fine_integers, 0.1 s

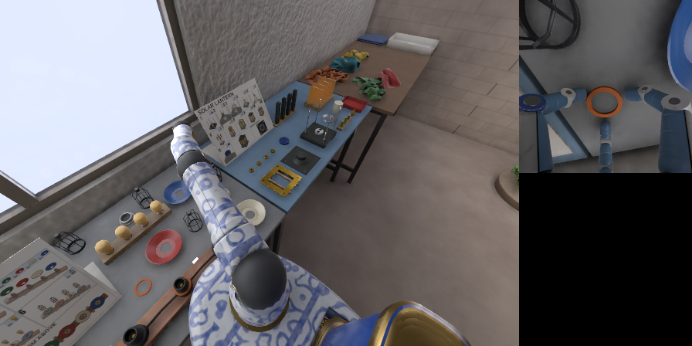R 660 -256 828, 1 -1 -100, 76 65 0, 61, tips 0 -39 140, 33 19 140, -33 19 140. Base. Camera -12 90 1602, 41 -51 -76, -78 -62 0
66003,-25572,82829,13031,28456,-111,6118,0,-3853,14014,3337,1922,13977,-3347,1949,13992,0,0,0

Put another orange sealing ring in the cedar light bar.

65995,-25586,82503,13062,28529,-355,5524,0,-3453,13614,2837,1622,13377,-2847,1649,13392,2,-15,0
